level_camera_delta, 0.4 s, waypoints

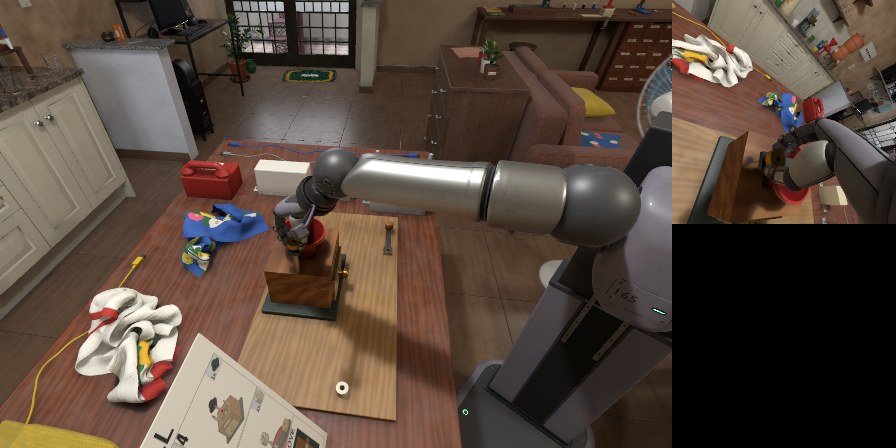R -83 440 471, 1 100 0, -78 1 62, 18, tips 13 23 104, 20 54 105, 5 54 105, -8 36 47. Base. Camera 1501, -1 65 76, 100 1 0

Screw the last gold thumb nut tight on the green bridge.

R498498498501607500485t505526490i497486495m500488495r500499501 B500500500
